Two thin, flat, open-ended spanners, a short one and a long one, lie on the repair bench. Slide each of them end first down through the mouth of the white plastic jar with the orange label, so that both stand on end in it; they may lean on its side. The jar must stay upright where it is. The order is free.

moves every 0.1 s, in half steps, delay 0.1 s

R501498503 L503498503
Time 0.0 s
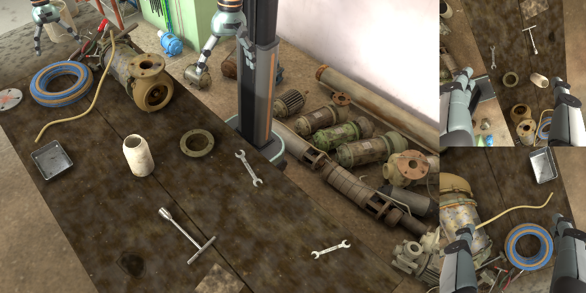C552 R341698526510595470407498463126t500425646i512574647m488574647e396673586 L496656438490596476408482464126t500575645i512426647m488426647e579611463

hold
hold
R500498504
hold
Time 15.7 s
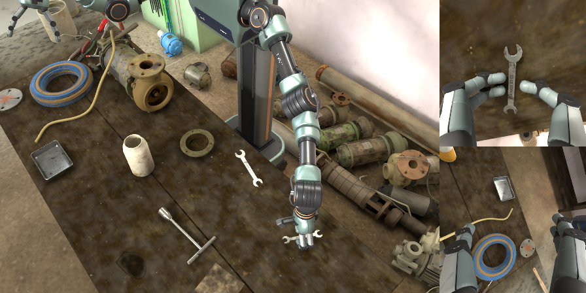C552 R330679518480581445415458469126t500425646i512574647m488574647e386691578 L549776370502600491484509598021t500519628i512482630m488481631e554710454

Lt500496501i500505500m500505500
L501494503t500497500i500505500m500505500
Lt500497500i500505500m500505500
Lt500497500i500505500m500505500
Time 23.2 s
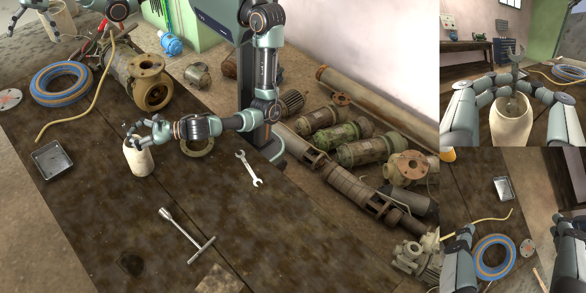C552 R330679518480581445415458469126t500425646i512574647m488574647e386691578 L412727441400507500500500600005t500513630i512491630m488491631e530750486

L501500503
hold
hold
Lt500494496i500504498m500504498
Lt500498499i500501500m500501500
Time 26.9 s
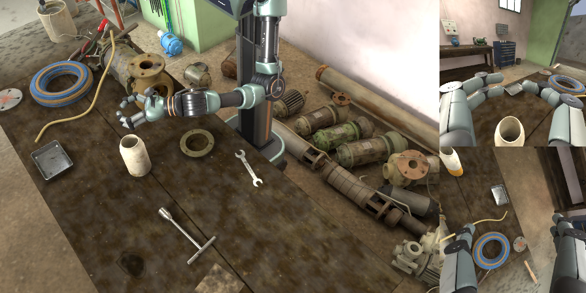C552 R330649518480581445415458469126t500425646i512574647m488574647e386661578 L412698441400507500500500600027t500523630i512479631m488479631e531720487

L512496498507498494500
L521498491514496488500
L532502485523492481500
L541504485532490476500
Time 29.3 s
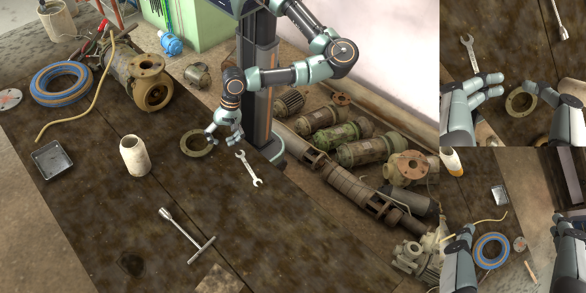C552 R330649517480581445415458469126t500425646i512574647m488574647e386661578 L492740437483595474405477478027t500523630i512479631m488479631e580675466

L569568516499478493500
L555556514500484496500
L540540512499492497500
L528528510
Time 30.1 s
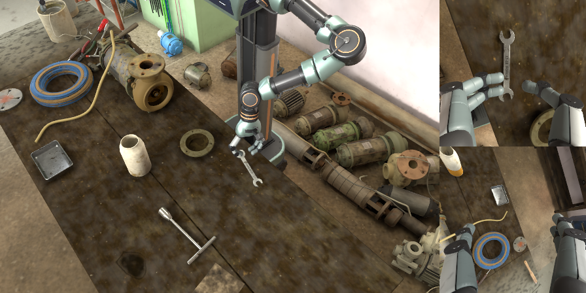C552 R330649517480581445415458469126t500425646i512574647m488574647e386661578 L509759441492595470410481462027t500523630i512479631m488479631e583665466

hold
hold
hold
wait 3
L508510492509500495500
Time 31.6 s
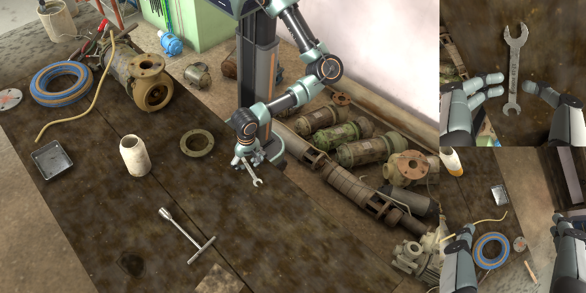C552 R330649517480581445415458469126t500425646i512574647m488574647e386661578 L512773438507600498409505460027t500523630i512479631m488479631e574702482

L503510503
hold
hold
hold
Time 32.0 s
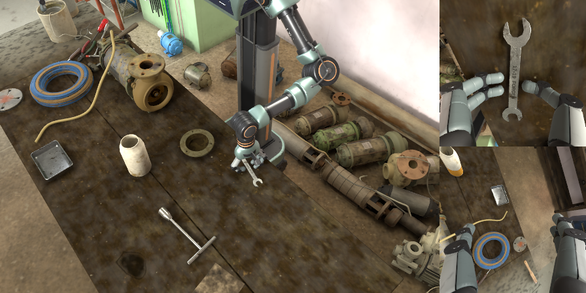C552 R330649518480581445415458469126t500425646i512574647m488574647e386661578 L512775438507600498409506460027t500523630i512479631m488479631e573704484

hold
Lt500495500i500503500m500504500
L501496503t500493500i500505500m500505500
Li500505500m500505500
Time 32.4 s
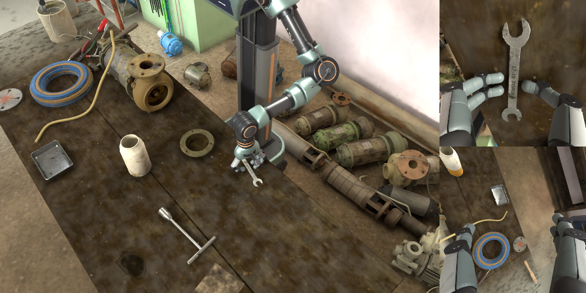C552 R330649517480581445415458469126t500425646i512574647m488574647e386661578 L512775438507600497409506459025t500522630i512479631m488479631e573704484

Li500505500m500505500
Lt500498500i500505500m500505500
Lt500498500i500505500m500505500
Lt500497500i500505500m500505500
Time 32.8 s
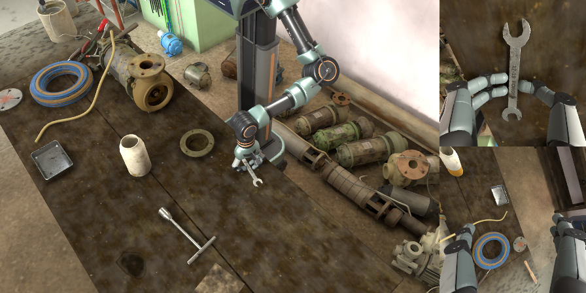C552 R330649517480581445415458469126t500425646i512574647m488574647e386661578 L512775438507600497409506459013t500516630i512485631m488486631e573704484

Lt500496500i500505500m500505500
Lt500501500i500501500m500501500
Lt500498498i500502498m500503498
L501496503t500496496i500502497m500505496
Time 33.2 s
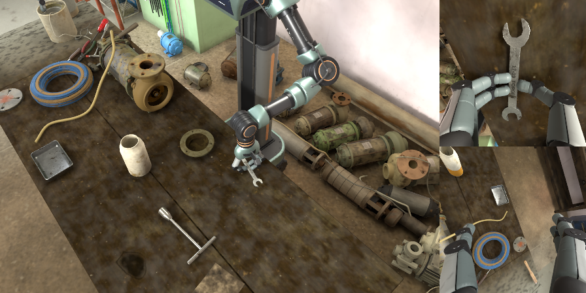C552 R330649518480581445415458469126t500425646i512574647m488574647e386661578 L512775438507600497409506459008t500514631i512490631m488488632e573704483

L501492503t500494495i500504497m500506496
L501488503t500494496
L501484503t500494497m500508496
L502478501i500502500
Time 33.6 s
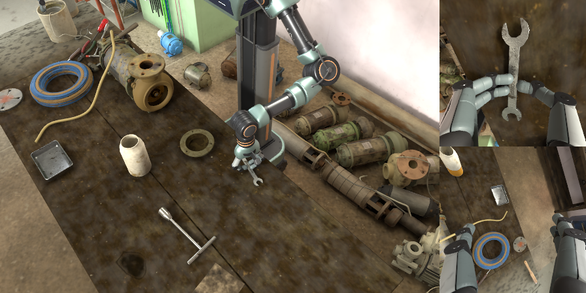C552 R330649517480581445415458469126t500425646i512574647m488574647e386661578 L512774438507600497409506459006t500514629i512493628m488488631e573703483

L501476503
L501474503t500494497m500509495
L501474503
hold
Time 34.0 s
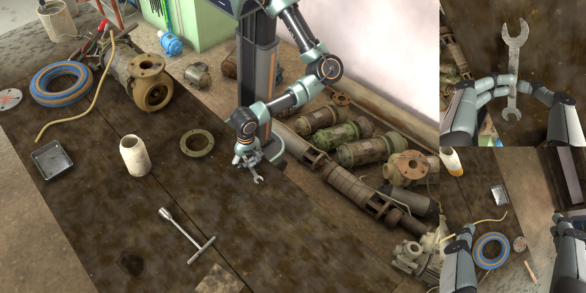C552 R330649517480581445415458469126t500425646i512574647m488574647e386661578 L512770438507600497409506459005t500513629i512495628m488488632e575700481

hold
L499496502
L499496502
L501498503
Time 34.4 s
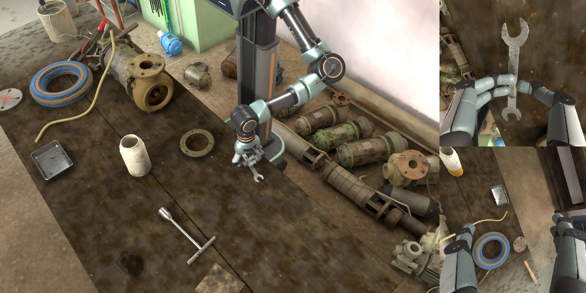C552 R330649517480581445415458469126t500425646i512574647m488574647e386661578 L512768438507600497409506459005t500513629i512495628m488487632e576698479

L501508503
L501518503
L501522503t500494497i500501500m500510494
L501520503
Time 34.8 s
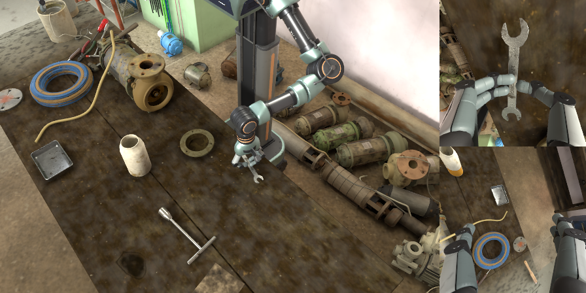C552 R330649517480581445415458469126t500425646i512574647m488574647e386661578 L512771438507600498409506459005t500513629i512495628m488487632e575700481

L499514502
L501508503
L501502503
hold
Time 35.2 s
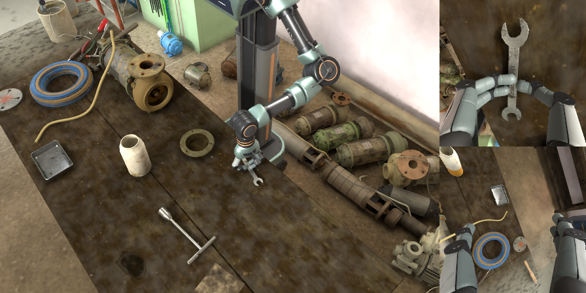C552 R330649517480581445415458469126t500425646i512574647m488574647e386661578 L512774438507600498409506459005t500513630i512496628m488488632e573703483

hold
Lt500496498m500508496
Lt500498499m500503499
Lt500501500i500499500m500499500
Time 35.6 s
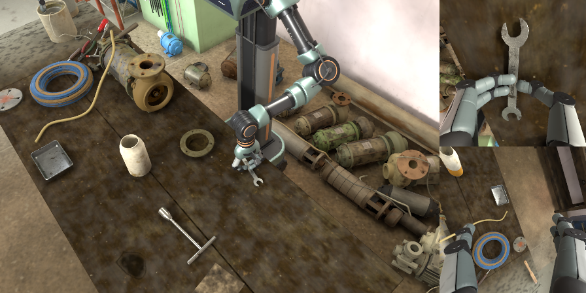C552 R330649517480581445415458469126t500425646i512574647m488574647e386661578 L512775438507600497409506459005t500513630i512496628m488488632e573704483

Lt500502500i500498500m500497500
Lt500505500i500493501m500495500
Lt500509500i500486501m500491499
Lt500507500i500486502m500493499
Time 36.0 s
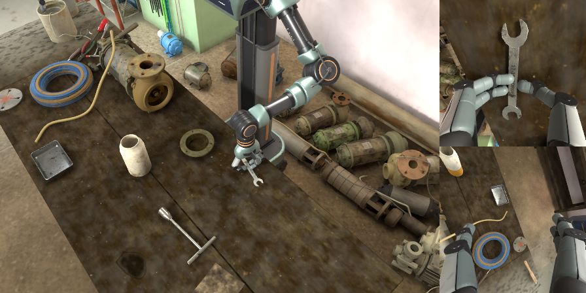C552 R330649517480581445415458469126t500425646i512574647m488574647e386661578 L512774438507600497409506459012t500517630i512492628m488484632e573704483

hold
hold
Li500498501
hold
hold
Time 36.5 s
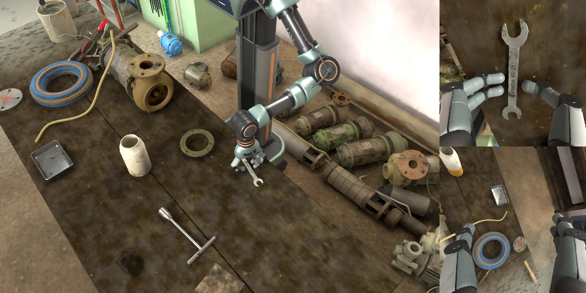C552 R330649517480581445415458469126t500425646i512574647m488574647e386661578 L512774438507600497409506459027t500523630i512480630m488479631e573704483

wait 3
L501480503
L501462503
L501454503
L501456503
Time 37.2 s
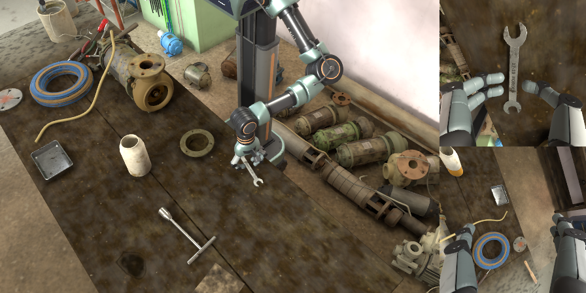C552 R330649517480581445415458469126t500425646i512574647m488574647e386661578 L512770438507600497409506459027t500523630i512480631m488479631e575701481

L501472503
hold
hold
hold
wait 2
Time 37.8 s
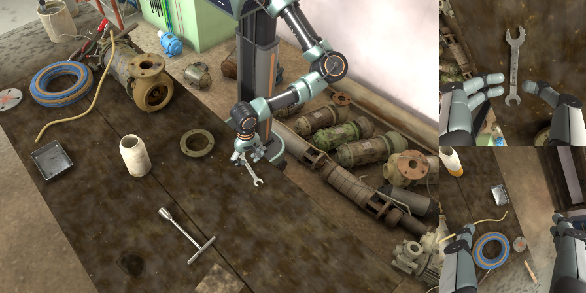C552 R330649517480581445415458469126t500425646i512574647m488574647e386661578 L512765438507600497409506459027t500523630i512480631m488479631e577696478

L502498501
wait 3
L502510501
L504524500500498500500
L504530500
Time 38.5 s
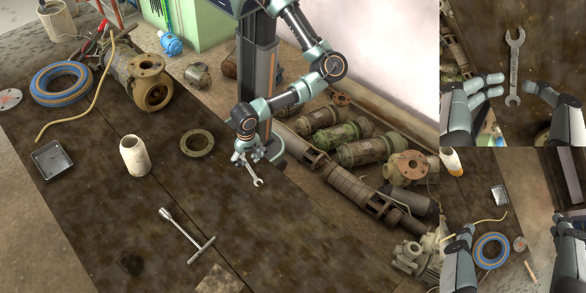C552 R330649517480581445415458469126t500425646i512574647m488574647e386661578 L512766437507600497409506459027t500523630i512480631m488479631e576696478

L503528499
L502526501
L501520503
L501514503
